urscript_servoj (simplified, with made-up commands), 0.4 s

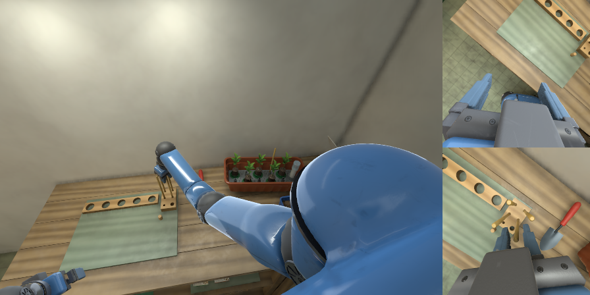R joints 0 40 56 4 -81 -15, 715 -204 212, 25 7 -97, 26 -97 0, 28. L joints 1 0 133 1 -108 -1, 469 221 312, 42 0 -91, 0 -100 0, 94. Torso joints 825. Base. Camera 95 -52 956, 57 -46 -68, -62 -78 0
right: servoj([0.0073, 0.6898, 0.9839, 0.0722, -1.4211, -0.2701])
right: rq_move(179)
left: servoj([0.0197, -0.0034, 2.3204, 0.0104, -1.8779, -0.0160])
left: rq_move(0)
set_torso([0.825])
set_base([0.000, 0.000, 0.0000])

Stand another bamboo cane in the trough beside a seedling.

right: servoj([0.0074, 0.6899, 0.9827, 0.0722, -1.4202, -0.2703])
right: rq_move(255)
set_base([0.000, 0.000, -0.0001])
